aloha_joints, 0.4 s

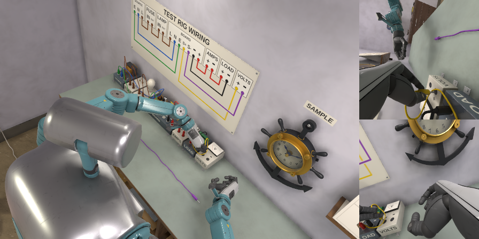R joints 47 51 -64 112 4 -36 131, 559 -128 126, 36 79 -50, 91 -42 0, 13, tips 18 27 106, 18 66 108, 7 43 74. L joints 80 22 -89 58 131 -40 -109, 630 38 87, 49 -29 -82, 30 94 -15, 0, tips 11 -37 124, 16 -57 126, 7 -46 62. Torso joints 297. Base. Camera -79 -393 1136, 52 44 -73, 75 -65 13
[1.405, 0.391, -1.558, 1.015, 2.285, -0.705, -1.911, 0.00, 0.011, -0.037, 0.124, 0.016, -0.057, 0.126, 0.007, -0.046, 0.062, 0.828, 0.888, -1.117, 1.959, 0.071, -0.630, 2.286, 0.14, 0.018, 0.027, 0.106, 0.018, 0.066, 0.108, 0.007, 0.043, 0.074, 0.297, 0.000, 0.000, 0.000]

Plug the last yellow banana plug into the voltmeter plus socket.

[1.337, 0.372, -1.461, 0.951, 2.357, -0.761, -1.990, 0.00, 0.016, -0.052, 0.119, 0.019, -0.042, 0.121, 0.007, -0.046, 0.062, 0.828, 0.888, -1.117, 1.959, 0.071, -0.629, 2.286, 0.14, 0.017, 0.026, 0.107, 0.018, 0.067, 0.108, 0.007, 0.043, 0.074, 0.297, 0.000, 0.000, 0.000]
